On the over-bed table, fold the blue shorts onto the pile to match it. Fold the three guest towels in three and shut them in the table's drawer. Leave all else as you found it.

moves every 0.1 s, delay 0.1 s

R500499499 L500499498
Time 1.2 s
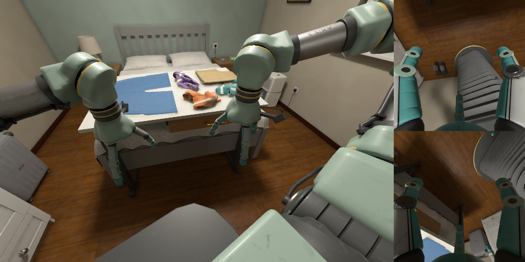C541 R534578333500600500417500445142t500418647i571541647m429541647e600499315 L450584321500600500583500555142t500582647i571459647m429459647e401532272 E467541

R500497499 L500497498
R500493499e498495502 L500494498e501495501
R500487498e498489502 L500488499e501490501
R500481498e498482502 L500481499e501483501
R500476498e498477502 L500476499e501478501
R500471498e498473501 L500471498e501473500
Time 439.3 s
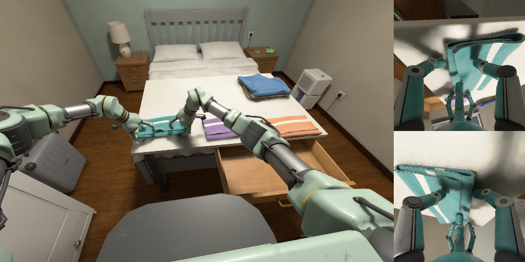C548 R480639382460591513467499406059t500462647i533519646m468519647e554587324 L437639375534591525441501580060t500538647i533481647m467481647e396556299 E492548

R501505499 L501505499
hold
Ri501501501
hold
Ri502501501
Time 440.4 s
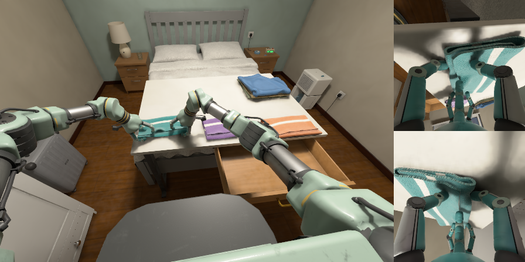C548 R480641383460591513467499406047t500469647i527517646m473516647e553588324 L437641375534591524441501580047t500532647i526483646m472484647e397558299 E492548

R502500502t500506500i496497500m505497500 L498501502t500494500i496504500m505503500
R502500502t500506500i496496500m505497500 L498500502t500494500i496504500m505503500
R502500502t500506500i495496500m505497500 L499500502t500494500i496504500m505503500
R502500502t500507500i496497500m505497500 L499500501t500494500i496504500m505503500
R502500502t500507499i495497499m505497499 L499500501t500494500i496504500m505503500
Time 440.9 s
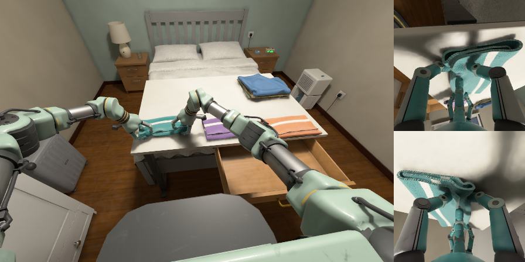C548 R481641385460591514467499406031t500477647i521513647m480512647e552587324 L436641377534591525441500580031t500524647i520487647m479488647e397559300 E492548

R503500502t500507499i495496499m506497499 L499500501t500493500i496504500m505503500
R503500502t500507499m505497499 L499500501t500493499i495504499m505503499
R503500502i496497500m505497500 L498500501t500493499i495504499m505503499
R503501502t500506500i496497500m505497500 L498500501t500493499i495505499m505503500
R503501502t500506500i496496500m506497500 L498501501t500493499i495505499m505503500
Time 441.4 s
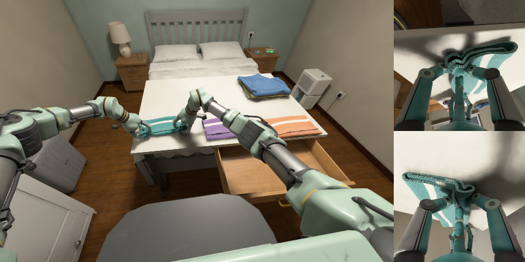C548 R481641386460590514467499406019t500485647i516511647m484509647e551586325 L435642378534591525441500580019t500516647i515489647m485492647e398560300 E492548

R503501502t500507499i495495499m507496499 L498501501t500499499i495506499m505503500
R503501502t500503499i499497499m508496499 Li494507499m507504499
Rm508495498 Lt500500499i499504499
Rt500504498i496495498m505497497 Lm508505498
Rt500515492i483487490m518490488 Lt500492497i490509494m511506494
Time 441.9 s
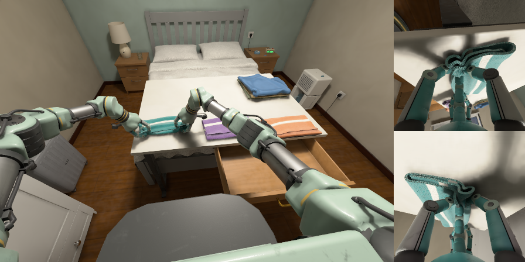C548 R481641388459590513467499406015t500488648i516512648m488507649e550586325 L435642379534591525441500581014t500515647i513489649m488493649e399560301 E492548

Rt500524486i471480480m529483477 Lt500482491i476517484m524514483
Rt500529480i465477470m535480468 Lt500473483i466523472m534519470
R503501499i467477471m532481470 Lt500472482i467523470m535520467
Ri468478472
Lm534519469
hold
R503500499 L498499498i469521471
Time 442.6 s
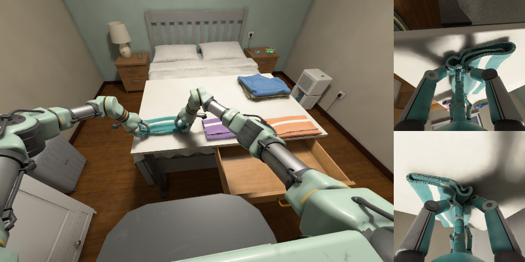C548 R481641388459590514467499406006t500492646i511510646m492505646e550586325 L435642379535590525441500581006t500512646i508492646m491495647e399560301 E492548

R503497499 L498497498
R503493500 L498493499
R503488500 L499488499
R502484501 L499483500
R502481500 L500481500t500474483
R502480500 L500481500
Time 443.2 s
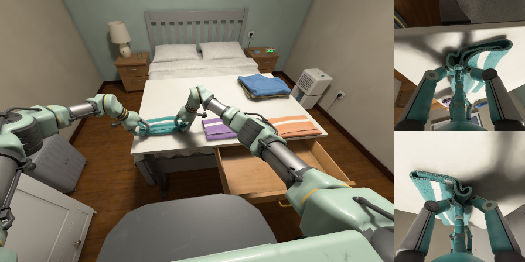C548 R481639388460590513467499406006t500492646i511510646m493505646e551584325 L435639379535591525441501581006t500511646i508492646m491495647e399558300 E492548

R503483500 L500484500
R502487500 L500487500
R502492500 L500492499
hold
hold
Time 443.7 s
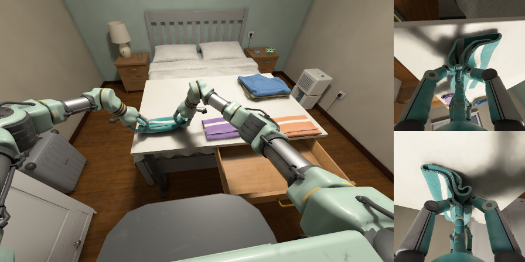C548 R481633388460591513467499406006t500492646i511510646m493505646e551581327 L435633380534591525441501581006t500511646i508492646m491495647e398555300 E492548

hold
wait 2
R502491499501500500500 L500491499
R502483499 L500482500
R502471499 L499470501
R503465499 L500463501
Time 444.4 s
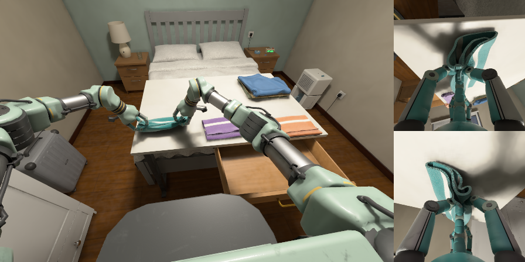C548 R481630388460590514467500406006t500492646i511510646m493505646e552580327 L435630380534591525441500581006t500511646i508492646m491495647e398553300 E492548

R503460499 L500460501
R504462500 L501461500
R505463499 L503463499
R508465497501500500500e504484505 L505464497501500501500
R514465492e514488503 L510465493
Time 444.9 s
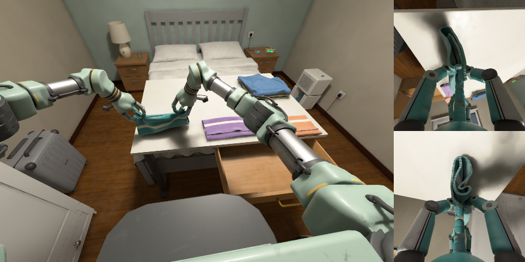C548 R481614388460590514467500406006t500492646i511510646m493505646e554572330 L435614381534591525441500580006t500511646i508492646m491495647e397544299 E492548

R520465488502500500500e522491502 L516465488502500501500
R527467483502500500500 L522467483
R531471479 L526470480502500500500
R533478478501500500500 L528478479502500500500
R533485478501500500500 L528485479e501484497
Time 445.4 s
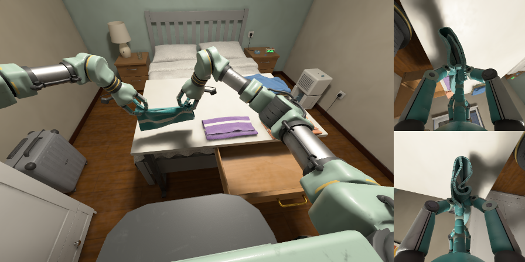C548 R490601383460590516467502406005t500492646i511510646m493505646e565568330 L444601375534590527441498581006t500511646i508492646m491495647e395534297 E492548

R533492479501500500500 L528492479
R533496479502500500500 L528496480501500501500
R534498479 L529498479502500501500
R534499479501500500500 L530499478
R535499478501500500500 L532499477502500500500
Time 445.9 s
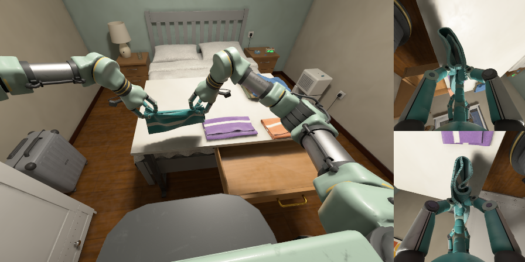C548 R503598374459589519467505406005t500491646i511510646m493505646e581570327 L456598367533590529441496581006t500511646i508492646m491496647e395528295 E492548

R535499478501500500500m531481471 L532499477
R532499480 L528499479
R526499485501500500500 L522499483
R516499490 L512499489
hold
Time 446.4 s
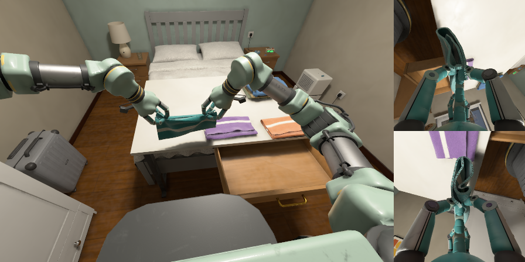C548 R516599366459589520468506406005t500491646i511510646m493505646e595572321 L469598360533589530441494581006t500511646i508492646m491496647e398524297 E492548

hold
L498499498
hold
L499499498501500501500
hold
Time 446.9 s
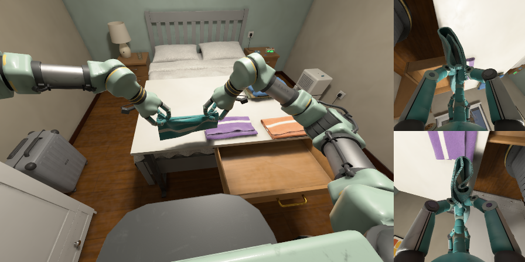C548 R517599366459589520468506406005t500491646i511510646m493505646e597572320 L470599359534589530441495581006t500511646i508492646m491496647e399524297 E492548

hold
L498499499500499500500
hold
hold
B500499500
B499494500
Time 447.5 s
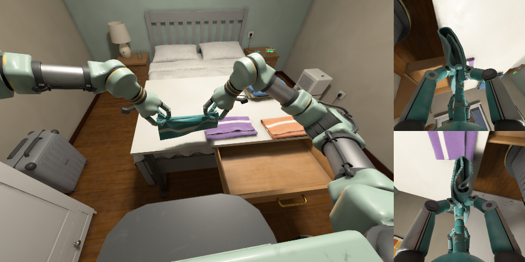C548 R517599366459589520468506406005t500491646i511510646m493505646e597572320 L470599359533589531441494581006t500511646i508492646m491496647e399524297 E492548

B498486500
B497476500
B496467500
B494458500
B493451500
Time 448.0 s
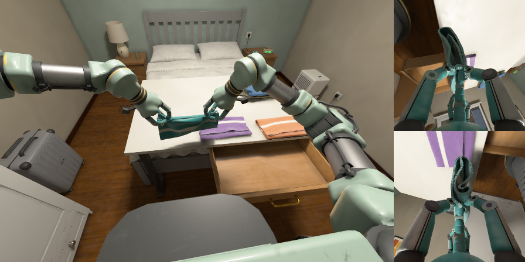C548 R517598366459589520468506406005t500491646i511510646m493505646e597572320 L471599359534589531441494581006t500511646i508492646m491496647e398524298 E492548

B492444500
L499498498 B491439500
B491435500
B491432500
B491430500
